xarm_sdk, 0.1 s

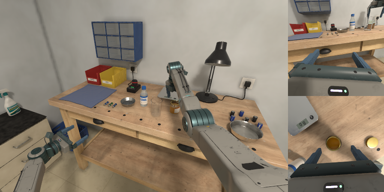R 794 -518 115, 6 -19 -98, -95 -32 1, 98. L 857 77 -15, 59 -81 -6, -80 -57 -16, 110. Camera 141 -36 556, 82 -33 -47, -38 -93 0
right.set_servo_cartesian([794.4, -518.5, 115.2, 179.7, -11.6, -71.4])
right.set_gripper_position(757)
left.set_servo_cartesian([857.5, 76.6, -15.1, -110.4, -79.9, -123.9])
left.set_gripper_position(850)

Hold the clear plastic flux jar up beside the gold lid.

right.set_servo_cartesian([800.2, -524.7, 99.3, 180.0, -11.9, -61.4])
left.set_servo_cartesian([857.5, 76.5, -15.1, -110.4, -79.9, -123.9])
